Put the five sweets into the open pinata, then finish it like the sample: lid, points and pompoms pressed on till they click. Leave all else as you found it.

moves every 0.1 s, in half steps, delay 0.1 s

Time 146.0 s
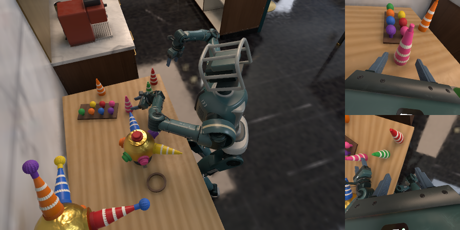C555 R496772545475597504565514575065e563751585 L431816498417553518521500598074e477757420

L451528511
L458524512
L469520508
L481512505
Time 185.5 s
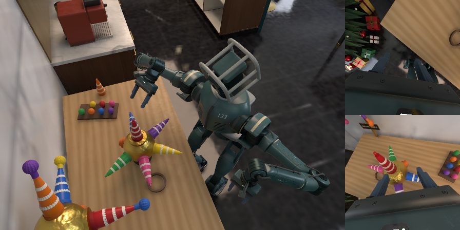C555 R451740441449573454432498573074e454744520 L567771329482597482431500572066e645750336

R442522598501516503500
R443528596500518504500
R444534594501518505500e586532579
R443538592502518504500e590534565
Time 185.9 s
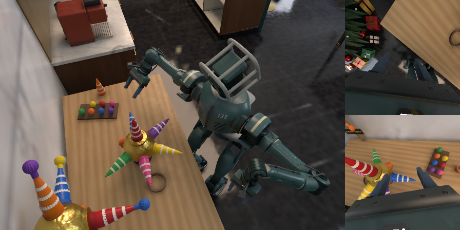C555 R439745461443572460441497580074e470751540 L567771329482597482431500572066e645750336

R444540590500516504500e588530552
R444544590500516504500
R445548588500518504500
R446552587500518504500
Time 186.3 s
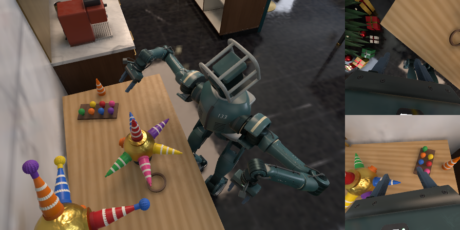C555 R427754479437570467450495587074e488758552 L567771329482597482431500572066e645750336

R447554585499516506500e567522520
R448556583499516506500
R447560580497516505500
R448564579497516505500
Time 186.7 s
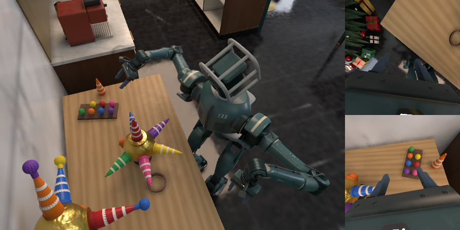C555 R416766496430567474461495592074e502761557 L567771329482597482431500572066e645750336

R448564579499516506500e530516503
R449564577499516506500e524522502
R451566573496516507500
R452570572496516507500
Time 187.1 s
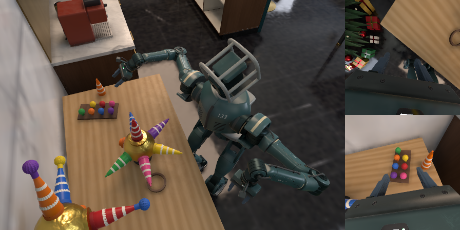C555 R405779512425564481472496596074e509764558 L567771329482597482431500572066e645750336

R450572571498516508500
R450574568498516508500e493490500
R451574566497514510500e483468502
R452576564495514509500e472462500
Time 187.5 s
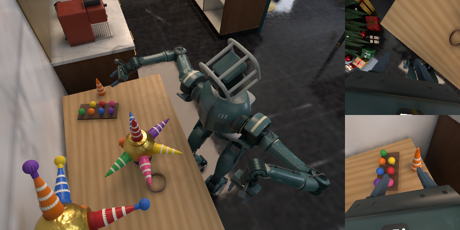C555 R394794527420559488483497598074e510765558 L567771329482597482431500572066e645750336

R452574556495514509500
R454570548496512507500
R460558534496510507500
R470538520497508505500
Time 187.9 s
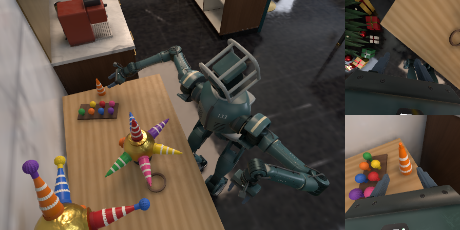C555 R384809538416554494492499600074e504762557 L567771329482597482431500572066e645750336

R481520505
hold
hold
R500498500
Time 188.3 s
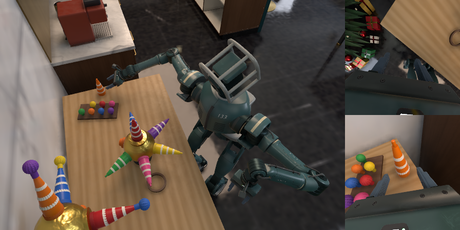C555 R381813540415553495495500600074e500765556 L567771329482597482431500572066e645750336

hold
R492504498
R478512494
R460524493
R447534493
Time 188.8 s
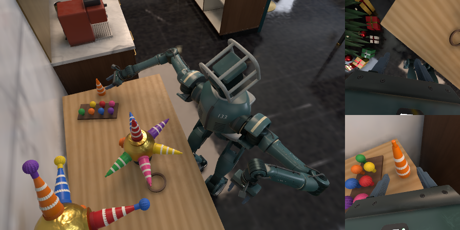C555 R379814539415553495495500600074e498765555 L567771329482597482431500572066e645750336

R439538493
R438538495
R449532496
R464522498
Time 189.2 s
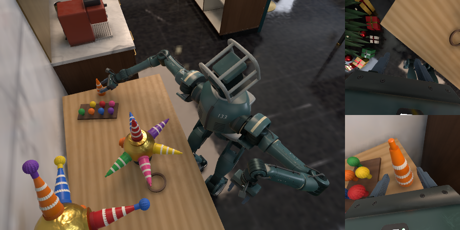C555 R367822538415553495495500600074e484765549 L567771329482597482431500572066e645750336

R479512500
hold
hold
hold
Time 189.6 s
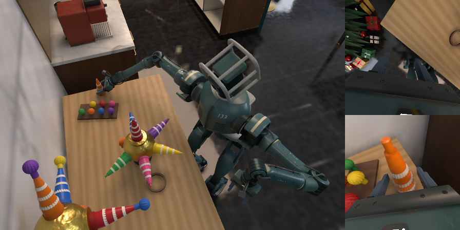C555 R362825537415553495495500600074e476763545 L567771329482597482431500572066e645750336

R500500500500500500469
hold
hold
hold
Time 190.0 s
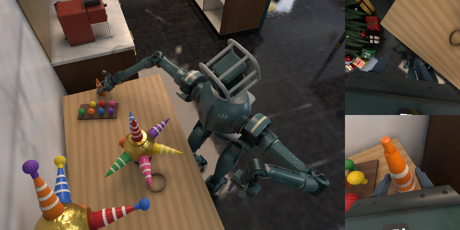C555 R362825537415553495495500600065e476763545 L567771329482597482431500572066e645750336

hold
hold
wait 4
R498500499
hold
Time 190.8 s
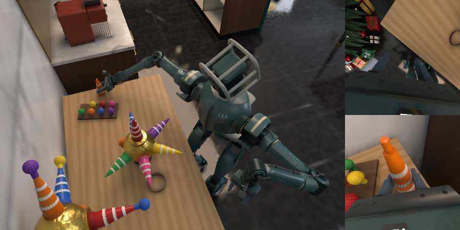C555 R362825537415553495495500600046e476763545 L567771329482597482431500572066e645750336

hold
hold
R500486500
R501468498
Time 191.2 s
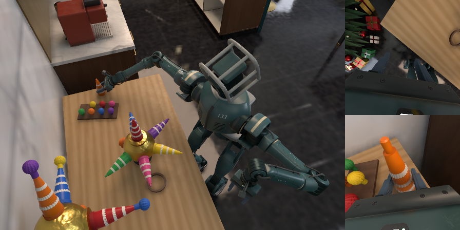C555 R362825537415553495495500600046e476763545 L567771329482597482431500572066e645750336

R503442495501500498500
R503420486500500496500
R508414461495500488500
R513418436491498479500
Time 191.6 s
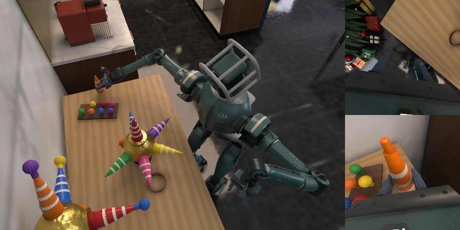C555 R362814536416554496495500600046e479759547 L567771329482597482431500572066e645750336

R519428419487496470500
R523438407486494464500
R525450399487494463500
R527460396487496463500
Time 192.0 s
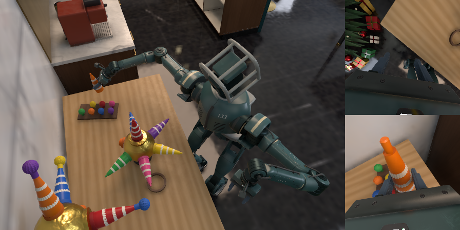C555 R366799520428569489493509599046e479757547 L567771329482597482431500572066e645750336

R529468392485496462500
R530474391485496462500
R531480386485494462500
R532486384485494462500
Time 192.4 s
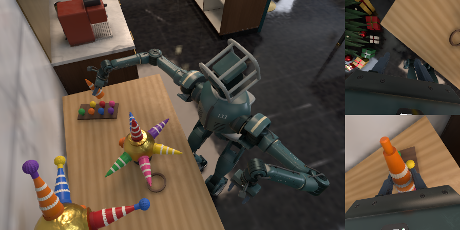C555 R373791498450584479493520598046e469755540 L567771329482597482431500572066e645750336

R533494385487496463500
R534500388487496463500e453480441 Le499500502
R532506387487496463500
R532508387484496463500
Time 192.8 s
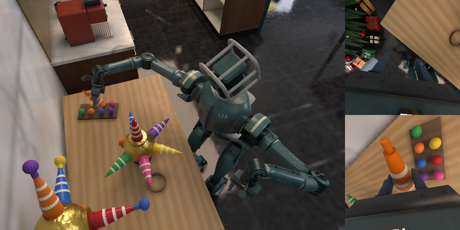C555 R380790475475592469497531595046e459752528 L567771329482597482431500572066e645750336

R537518387485494462500
R536520389485494462500
R536526389487494463500
R537532392486496464500
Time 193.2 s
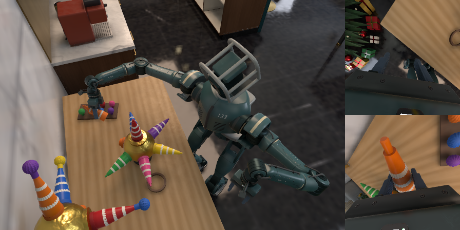C555 R387792451502591460503540591046e450750514 L567771329482597482431500572066e645750336

R538538397486496464500
R539542403486496464500
R542544411488496465500
R541542424488496468500
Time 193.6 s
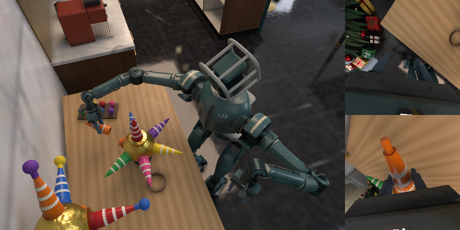C555 R396800430527583452512547588046e445754497 L567771329482597482431500572066e645750336

R536530449491496476500e495518456
R528516472494498487500e500508488
R515504490
R505500499499500497500
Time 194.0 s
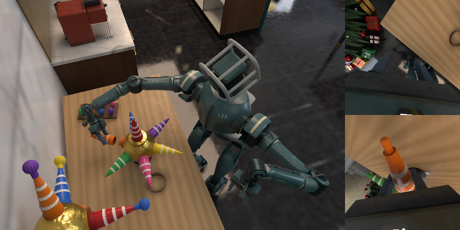C555 R403806418542574448518550585046e443759487 L567771329482597482431500572066e645750336

hold
hold
R505500499
R511500497
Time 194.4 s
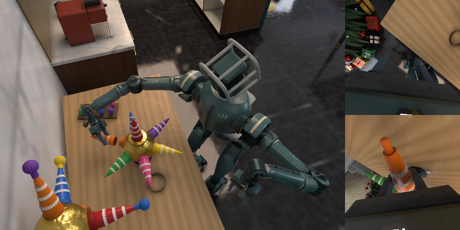C555 R404806418543573447519550585046e443759487 L567771329482597482431500572066e645750336

R518498497501498503500
R522498494
R525496493
R525498493
